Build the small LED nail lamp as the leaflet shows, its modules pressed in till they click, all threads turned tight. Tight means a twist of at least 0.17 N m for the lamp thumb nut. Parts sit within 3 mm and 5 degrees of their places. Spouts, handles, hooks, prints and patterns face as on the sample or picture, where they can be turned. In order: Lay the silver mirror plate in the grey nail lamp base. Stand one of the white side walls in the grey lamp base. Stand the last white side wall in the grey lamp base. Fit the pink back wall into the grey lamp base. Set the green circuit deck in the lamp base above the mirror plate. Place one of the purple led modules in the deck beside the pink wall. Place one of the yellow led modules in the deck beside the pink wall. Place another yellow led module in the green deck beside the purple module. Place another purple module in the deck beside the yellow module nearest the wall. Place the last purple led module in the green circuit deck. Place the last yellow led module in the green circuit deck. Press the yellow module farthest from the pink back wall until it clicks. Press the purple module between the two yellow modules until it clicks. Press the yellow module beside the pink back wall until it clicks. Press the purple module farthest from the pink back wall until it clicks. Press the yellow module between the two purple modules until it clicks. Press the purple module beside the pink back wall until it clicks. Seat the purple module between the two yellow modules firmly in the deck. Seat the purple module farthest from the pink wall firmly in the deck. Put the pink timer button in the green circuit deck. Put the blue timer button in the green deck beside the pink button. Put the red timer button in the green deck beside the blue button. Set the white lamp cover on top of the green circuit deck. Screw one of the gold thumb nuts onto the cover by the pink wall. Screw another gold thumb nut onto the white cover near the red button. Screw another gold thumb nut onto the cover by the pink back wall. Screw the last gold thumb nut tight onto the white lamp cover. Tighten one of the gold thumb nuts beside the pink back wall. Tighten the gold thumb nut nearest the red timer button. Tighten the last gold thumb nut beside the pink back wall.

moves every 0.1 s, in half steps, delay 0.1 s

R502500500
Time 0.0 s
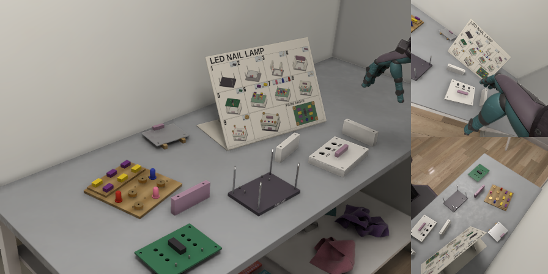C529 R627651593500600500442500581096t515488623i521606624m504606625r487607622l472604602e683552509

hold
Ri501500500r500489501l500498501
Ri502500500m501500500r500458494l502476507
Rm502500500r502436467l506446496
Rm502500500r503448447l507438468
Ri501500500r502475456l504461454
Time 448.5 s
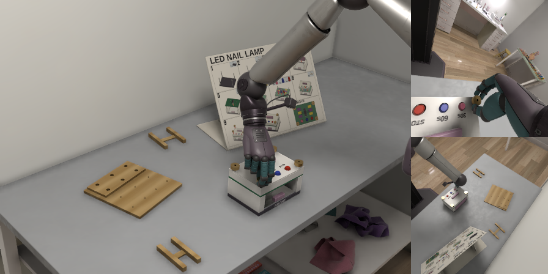C529 R543694544498600499520500402017t516530624i524563625m506562626r489543556l478542551e587573555

hold
R502502502
hold
Rt500511497m500495498
hold
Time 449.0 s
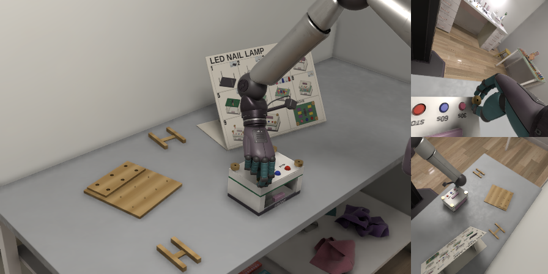C529 R543694544497600499520500402017t515530624i524563625m506562626r489543556l478542551e587573556

hold
R502500500502500498500t500512497m500494498
R502498500501508494500i499493498
R504500499501546494500t500513496e511486504
R504500499499592496500
R504498499500626500500
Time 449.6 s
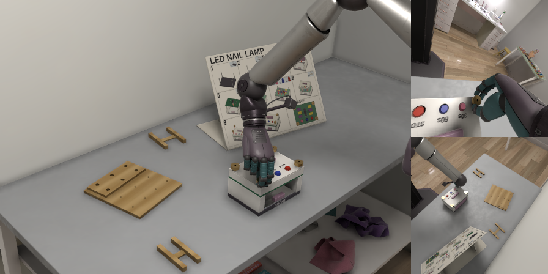C529 R543694544500600500514500401017t515530624i524562625m506562626r489543556l478542551e587573555

R502498500500642500500e566450544
R502498500500638500500
R502500500500630500500e579480570
R502500502500610500500
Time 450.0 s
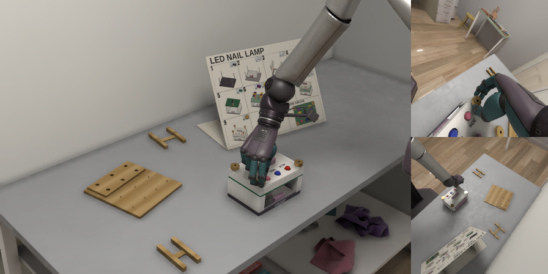C529 R543694544500600500446500416017t514529624i524561625m506561625r489543556l478542551e597566562

R510504498500584498500i499496499m500496498
R509502496499560496500e637610652
R508500498500548498500e639642643
R504496501500542500500
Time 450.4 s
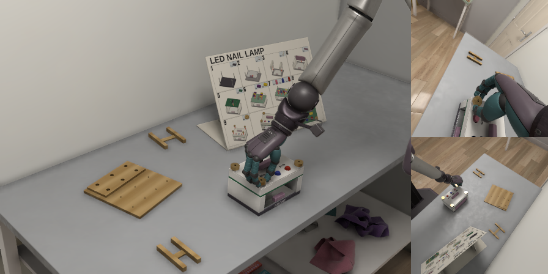C529 R544695544500600500410500455017t512529623i523561625m506562625r489543556l478542551e613571579

R500494502500542502500t506512497m500491497
R498496502501544504500
R500498500500552502500i499493498m499489496
R500498500502580502500e525628523
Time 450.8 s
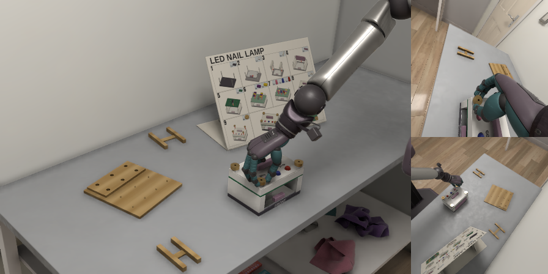C529 R544695544501600500403501477017t513531623i524563625m507564626r489543556l478542551e629591594

R500498498502610502500
R498496500503632504500e453630489
R500496500503634504500t502507499i499494499m500493498
R500492500503598504500t500502500i500498500m500498500e436570474
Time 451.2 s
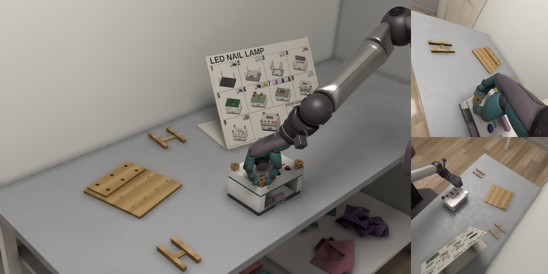C529 R544695544502600500404502529017t515531623i524563626m506563626r489543556l478542551e630610596

R502490500503546504500t499499500i500501500m500502500e466532484
R502492500500472502500t499497499i500503499m500504499e524486509
R500494502500414502500i500503499m500504499e564444526
R502496502500376500500e575408526
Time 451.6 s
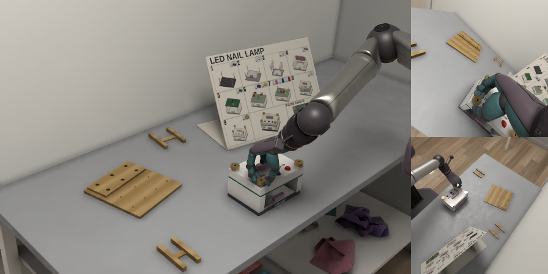C529 R544694544500600500422500563020t514529624i524564626m506565626r489543556l478542551e624617594

R502498502500366500500t500499500i500503500m500502500r500498502l500499502e554384514
R500494502498392502500t501499501r500499504l500499503
R498494502499426504500t501499501i499501500m501500500r500498507l501498506
R498494500499452504500t501499501l501499504
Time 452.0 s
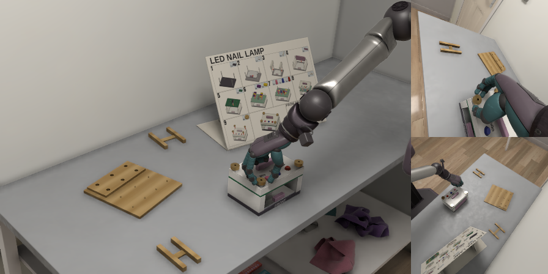C529 R544694544502600500400502499026t514527623i524568625m506568625r490542558l478541552e632602597

R500496500498464502500r500500504l500500503
R500498500498470502500r500500502l500500502
R502500500498472500500r500500502
R502500498500472500500
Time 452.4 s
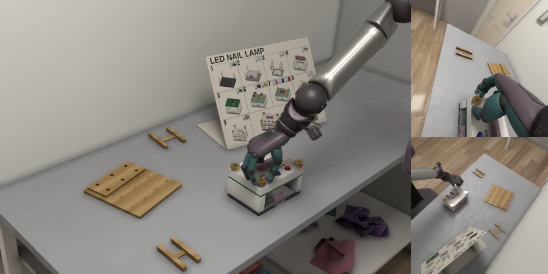C529 R544694544501600500403501476027t515526624i523568625m507568625r490541563l478540557e630590594

R509508492500470498500r500500502l501500501e405388415
R502500500500472502500r500499501l501500501e376364372
R495492505501474504500
R489486508501464506500r500499501
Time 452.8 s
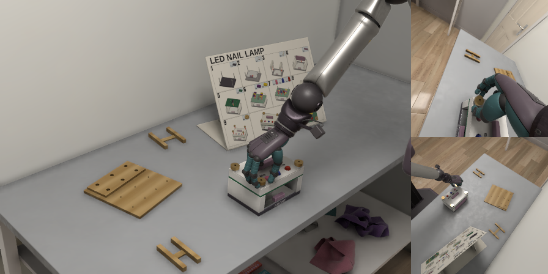C529 R545695543502600499409501459027t515526624i523568625m507569626r490541565l478540559e617575583

R495488503501436504500
R502494500500406500500
R506496499499380496500e414514417
R510500500501362496500
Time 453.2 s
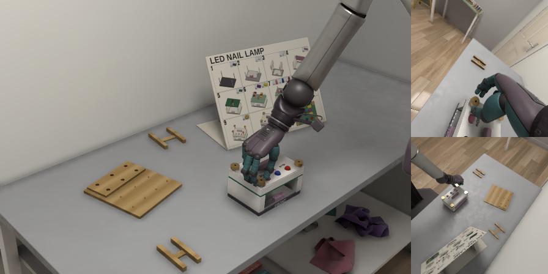C529 R542693544498600500425498434028t515525624i523568625m507568626r490540566l479540559e601563564

R511502502501354496500e424554446
R511502502501356496500i500496500m500495500
R509506502501392496500m500494500
R507508503502436498500i500496500
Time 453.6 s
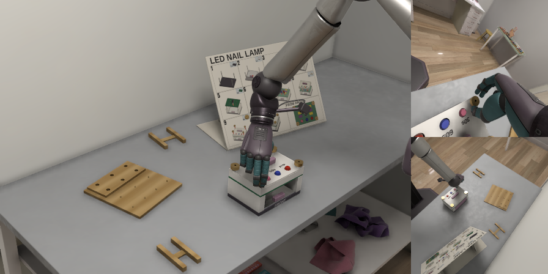C529 R543693544499600500492500400027t515526624i523567625m507567626r490540566l479540559e589569555

R505508503t500501500i500501500m500499500
R504504501500496500500t500506499i500499500m500498499r500500499
R504502499500540500500t500510498i500496499m500496498r500500497l500500498
R504502499500586500500t501513496i499494498m499493497e534470528
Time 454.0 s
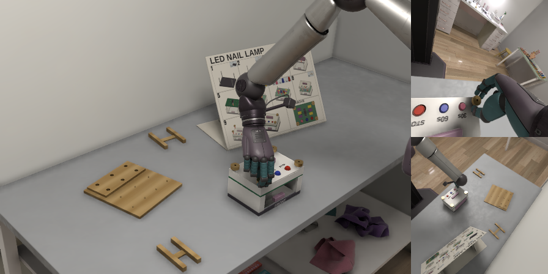C529 R543694544500600500520500402022t515527624i523565625m507563626r490540566l479540559e586573553

R504500499500624500500t501508498i500497499m499496498r500500497l501500497
R504498499498640500500t502509498r500500497e564450542
R502498500498640500500t502508498m500497499l501501498
R502498500500634500500t502510497i499497499r500500497l500500498
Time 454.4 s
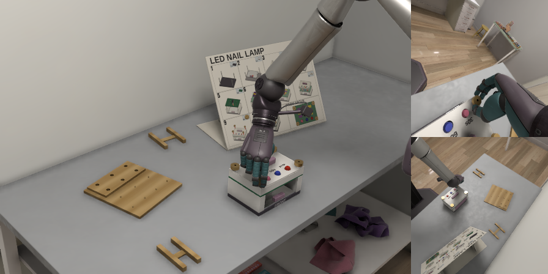C529 R543695544500600500475500403018t514529624i524563625m506562624r490540563l479540556e593567558

R504500499500614500500t502511497m500497499l500500498
R511502496500586498500t502513497i499496499r500501497l500500498
R516504491499558494500t503513497r500501497l500501498e631598653
R511500494499544496500t505512497l500501498e638632650
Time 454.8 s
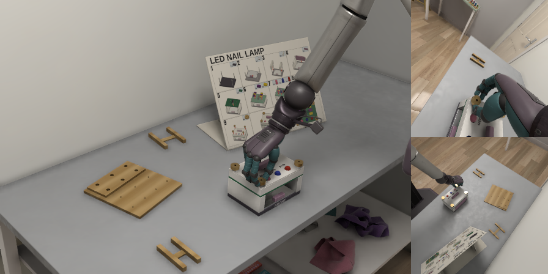C529 R543695545499600500415499448017t513529623i523562624m506560624r490540560l479540554e606566571

R505496497500538500500t507510498i499495499m500496499r500501498l500501498
R500494500501538504500
R498494500501538504500r500501499l500501499
R498496498500538502500
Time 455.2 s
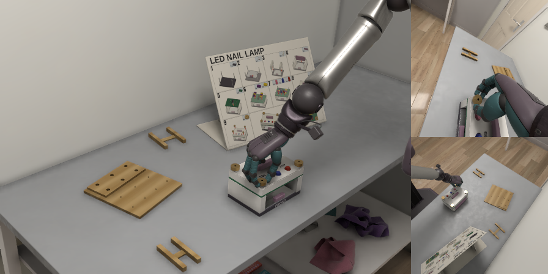C529 R544695544501600500405501469017t513531623i524564625m505562625r490541557l478541551e626585591

R500496498500546502500
R499498496500576502500i499492498r500502499
R500496498500604502500
R498496498500616502500
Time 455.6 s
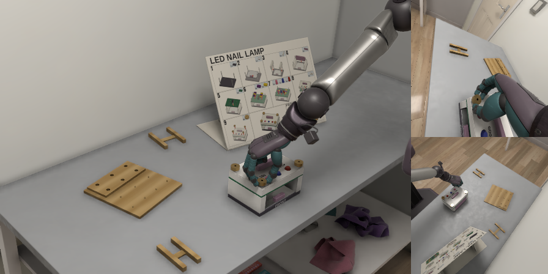C529 R544695544501600500400501495017t515531624i524564625m506561625r490542556l478542551e632600596

R498496498503610504500
R498496498503590504500
R498496498503568504500e444542477
R498496498502542502500i499494498m500498499
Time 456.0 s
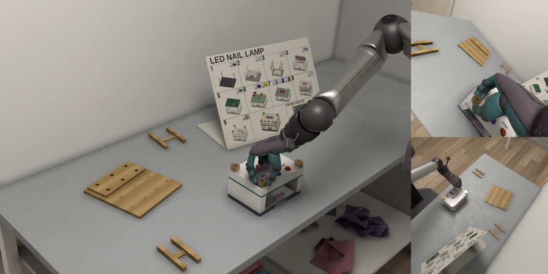C529 R544695544501600499414501552017t515530624i524563625m506560624r490543556l478542551e625613595

hold
hold
hold
hold
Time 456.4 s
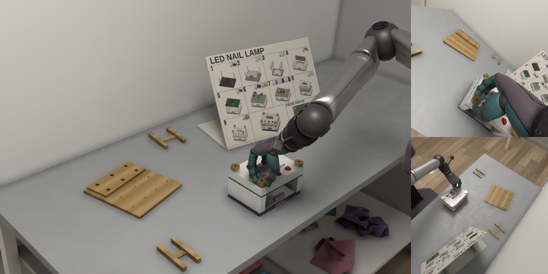C529 R544695544500600500425500566017t515530624i524563625m506561624r490543556l478542551e621616593

R498496498
R500492498t502505499i499497499m500499500
R502488498500492502500t500499500i500501500m500501500
R502488498500454500500t500497500i500502500m500502500e540472518
R502492498498408500500t500497500i500503500m500503500e571446529
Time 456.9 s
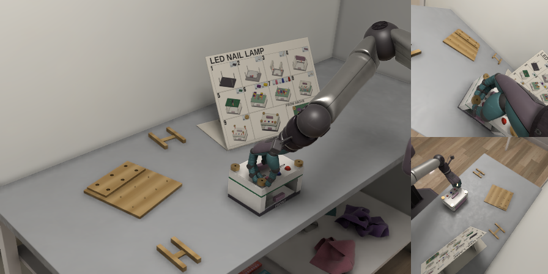C529 R544694544500600500425500566019t515529624i523564625m506561625r490543556l478542551e621616593

R502496500500376500500e581412528
R504498499498364500500i500501500
R504498501498384502500e524378495
R502496500499410504500m500500499
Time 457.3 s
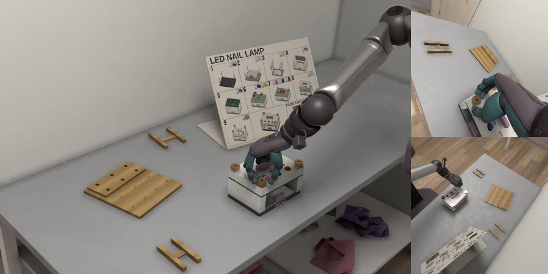C529 R544694544502600500401502516024t515526624i524567625m506565625r490543556l478542551e630604596

R500496500497434505500
R502496498498444502500
R502498498498450500500
R498496500500450502500e366348360
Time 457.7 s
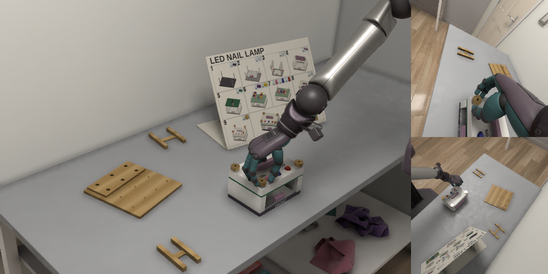C529 R545694544501600500404501471025t515526624i524567625m505566625r490543556l478542551e627586592

R493492504499436504500
R495488503499414504500m500497500
R498488502500390500500m500501500r500499501l500499501
R506494501501372496500r500499502e418514429
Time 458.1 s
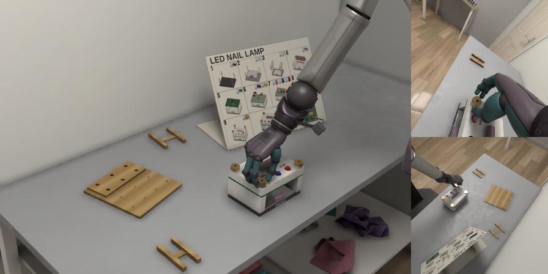C529 R543694544498600500420499440025t515525624i524567625m505565624r490543556l478542551e605565570

R511498502501360496500
R513502504501354496500r500499502l501500501e431556459
R511504506501368496500i500496500m501497501r500498509l501498508
R509508504501410496500
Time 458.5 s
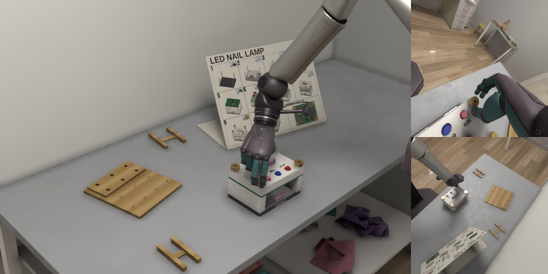C529 R543693543498600500481499402026t515525624i524567625m505566624r490542558l478541552e593568559

R507510503i500496500m501497501
R506508501500482498500t500503500i500500499m500501500
R504504501500512500500t501507499i500498499m500499499r500500499l500500499
R504502499500558500500t501512498i499496499m500496498r500500497l501500497
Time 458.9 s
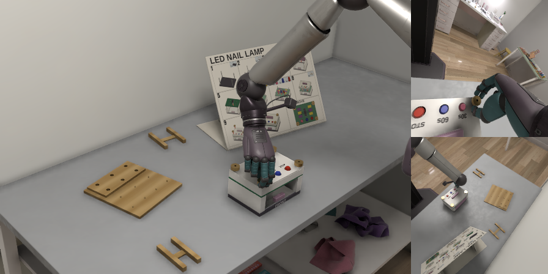C529 R544694544500600500520500402023t515526624i524564625m507564625r490540566l478539560e587574556

R504500499500602500500t501512497i499495499m500495498e548460533
R504498499500632502500t501512497i499494499m499494498r500500497l501501497
R504498499500640502500t502512497i499494499r500500497
R502498500500634500500l500500498e575468558
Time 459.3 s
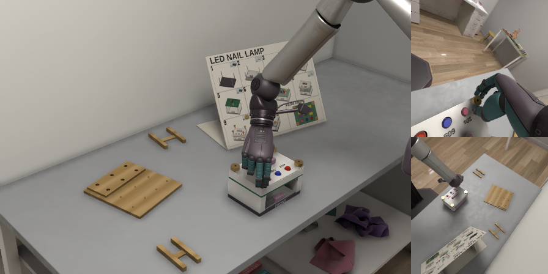C529 R544695544500600500477500403018t514530624i523562625m506563624r490540563l479539557e593569560

R502500500500624500500m500496499r500500497l500500498
R504502499500606500500t502513496l500500498
R508502498500586498500m500498499r500500497l500501498
R508500498500570498500e649646653
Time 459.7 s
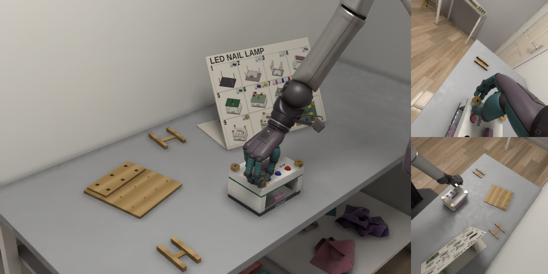C529 R544695544499600500419500442017t514529624i523561625m506561624r491540560l479540554e607567572

R506498501500562498500e629656623
R502496502500560502500t505511497i499495498m500494498r499501498l500501498
R500496502500572502500
R498498500500596502500
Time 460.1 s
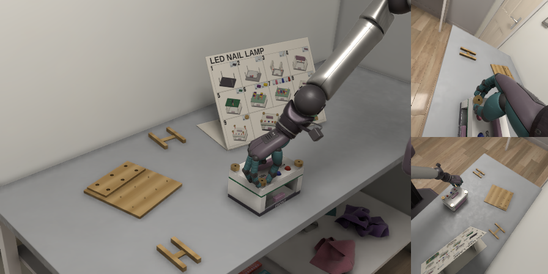C529 R545695543502600500403502475017t512532623i524563625m506565625r490540558l479541552e627588593

R498496500500620502500t504509498i499492498m500492498r500502499
R498496500503636504500e447624488
R498494500503628504500t502506499i499495499m500496499r500501500
R500492500503590504500t499502500i499499500m500500499r500499500
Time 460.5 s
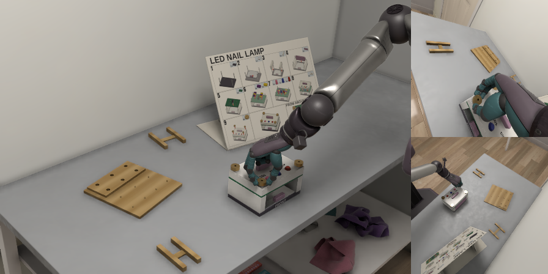C529 R544695544502600499406502533017t515531624i524563625m506563625r490542556l478541551e628608596

R502490502503532504500t499499500i500502500m500503500
R502492502502460502500t499498499i500503500m500504500r500499500e533478514
R502494502502404500500
R502498502500370500500m500501500e571408520
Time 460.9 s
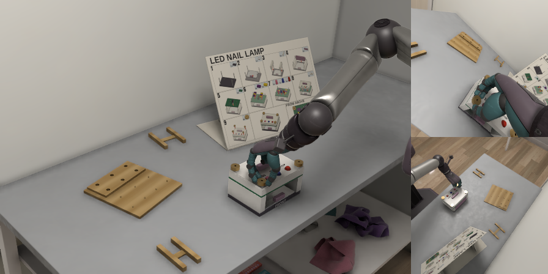C529 R544694544500600500419500559021t514529624i524565626m506566625r490541556l478541551e623614594

R502498500500366500500
R500496500498390502500i500501500r500500502l500499501
R500494500497416505500e483384475
R500496500497436505500
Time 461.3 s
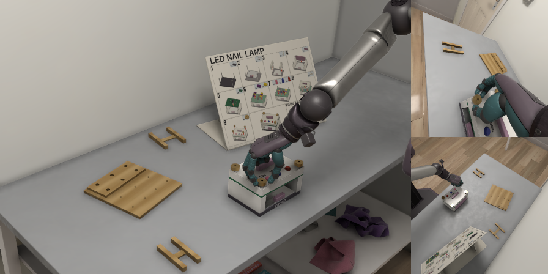C529 R545694544502600501400502495023t514528623i524567626m506567625r490541556l478541551e631597596

R502498500498444502500
R500498500498448502500
R495494503501442504500e357354345
R491488504499424504500
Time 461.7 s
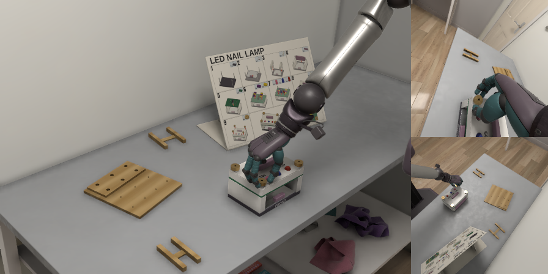C529 R545695543501600500408501461024t514528623i524567626m505568625r490541558l478540552e620577586

R495488503498402502500r500499501l500500501
R502490502500380498500t500501500
R508496500501366496500t500502500
R510500500501356496500l501500501
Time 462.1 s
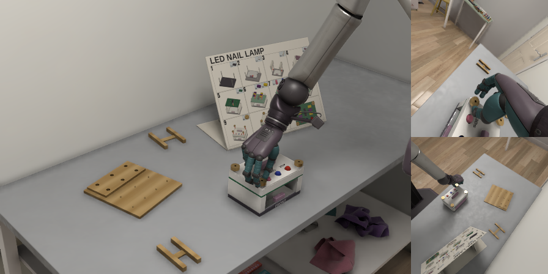C529 R543694544498600500430498429026t514526624i524567626m506567625r490540558l478540552e600564564

R511502502501354496500t501502501i500496500m501498501r500500507l501499507
R511506504501386496500t501503501i500494500m501496501
R509510502502432498500t501498501
R507510503t500502499i500498499m500498499
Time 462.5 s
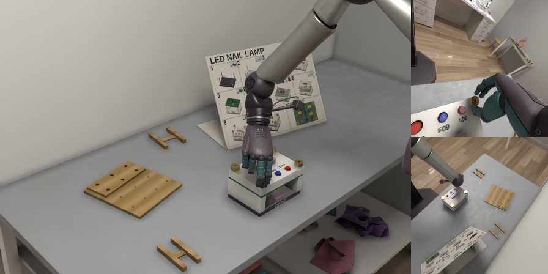C529 R543693544499600499507500400022t515528624i524564626m506565626r490540564l479539558e589571557

R504508501500494500500t501507498i499496498m500498498r500500499l500500499
R504504501500534500500t501513497i499494498m500496498r500500497l501500497
R504502499500582500500t501508498i499495499m500497499
R506500499500620500500t501509498i499495499m500496499r500500497l501500497e554456536
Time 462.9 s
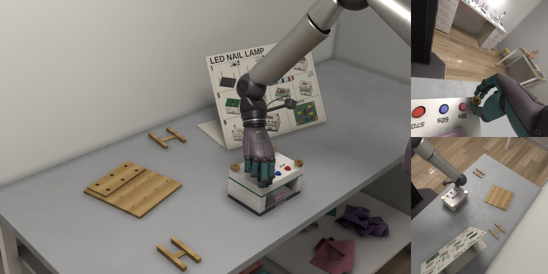C529 R544694544500600500516500401019t515529624i524563625m506563625r490540565l479539558e588573557

R504500499500640500500t502510497i499494498r500500497
R504500499500640500500t502512497l500500498
R504500499500630500500r500500497l500500498
R506502499500618500500t503513497i499496499l500500498
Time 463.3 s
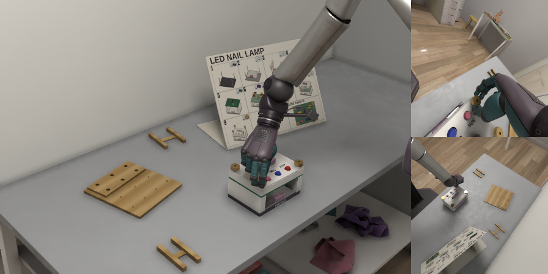C529 R544694544499600500450500414018t514529624i524562625m507562624r490540561l479539555e598566563

R508504498500598498500r500501497l500501498
R509502496499580496500
R508498498499568496500e638654637
R504496499500564500500t505513497r499501499l500501498e610650602
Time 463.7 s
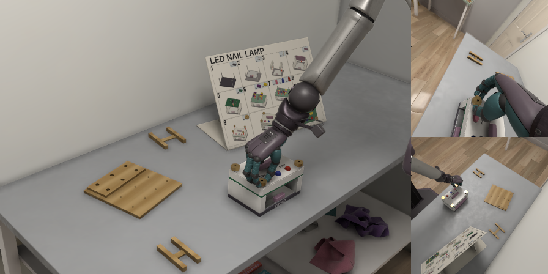C529 R544695544500600500410500456018t513529624i524562625m507562624r491540558l479540553e615573582

R502496500500570502500t505511497i499495499m499494498r499501499
R500496500501592504500
R500496500501612504500e511640522
R498496500501618504500r500501499l500501500
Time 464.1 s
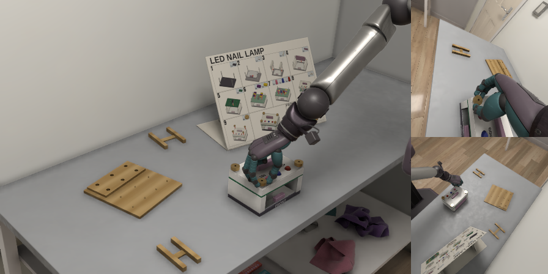C529 R544695543502600500400502492017t514531624i524563625m506564625r490541557l478541551e630596595

R500496500501612504500e448600484
R500496500500592502500
R502496500500570502500
R502496500502544500500
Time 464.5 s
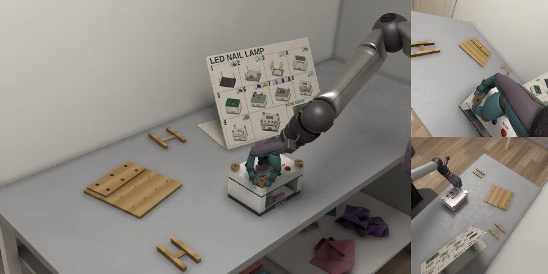C529 R544695544500600499414501551017t516531624i524563625m506563625r490542556l478542551e625613595

R502496500502524500500
hold
Rt501511497i499493498m500495499r500501500
hold
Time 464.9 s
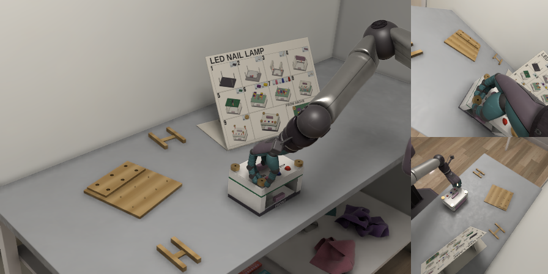C529 R544695544500600500425500566017t516530624i524563625m506563625r490542556l478542551e620616593

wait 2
R502494500t500508498i499495499m500497499
R502490502500492500500t500503499i500498499m500499499
R502490502500454500500t500499500i500501500m500501500e542476518
R502492502500410500500t500497500i500503500m500503500
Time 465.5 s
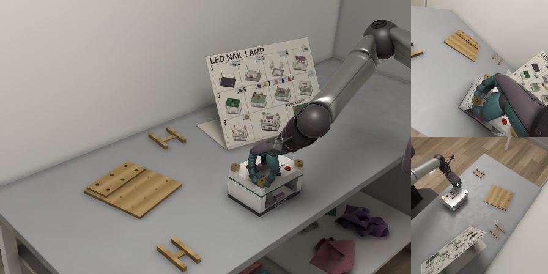C529 R544694544500600500424500565019t515529624i524563625m506563625r490543556l478542551e620615593

R504494501498376500500t500497500i500504500m500503500e583414528
R506498501498364500500m500503500
R504498501498382502500i500503500m500502500r500499502l500499501e523376493
R502496502499408504500r500498503l500498503e489382478
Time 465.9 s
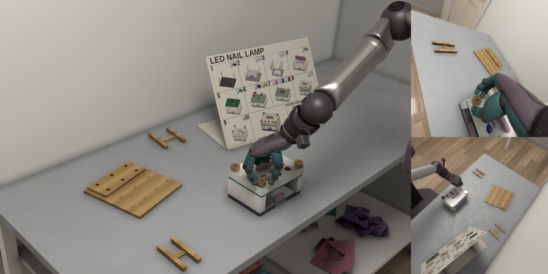C529 R545694544502600500400502507025t516526624i524567625m506567625r490543556l478542551e630604596

R500496500498430502500r500497505l501498506
R502498498498440500500m501501500r500499506l501499503
R498498500498446502500
R495494503499440504500r500501503l500500502e364356350
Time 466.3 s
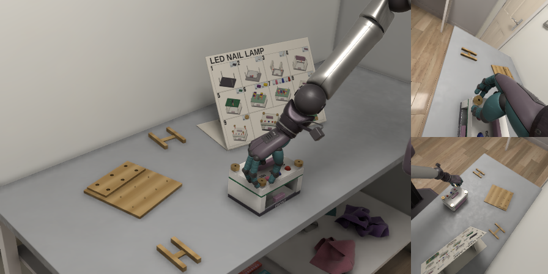C529 R545695543502600500406502465027t516526624i524568625m506568625r490540562l479540556e625584590

R493488506499420504500r500500502l500500502
R496488503498398502500
R504490499500376498500r500499501l500500501
R510496500501362496500t499501500l500500501
